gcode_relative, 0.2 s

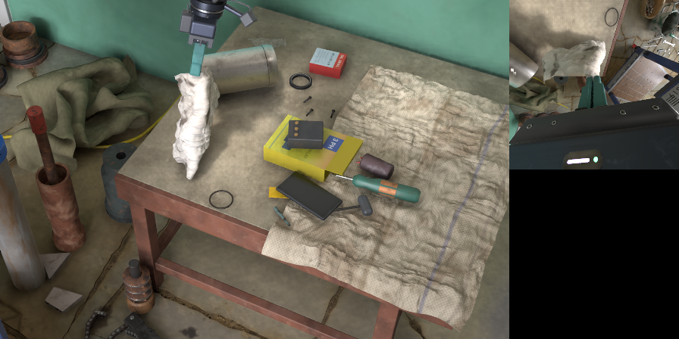R 863 -29 230, -31 -6 -95, -64 -73 26, 1. Camera 172 -1022 1246, 44 51 -74, 76 -65 0

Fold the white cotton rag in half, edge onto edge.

G91 G1 X-9.2 Y12.3 Z11.3 A5.9 B-3.0 C3.7 S0.0
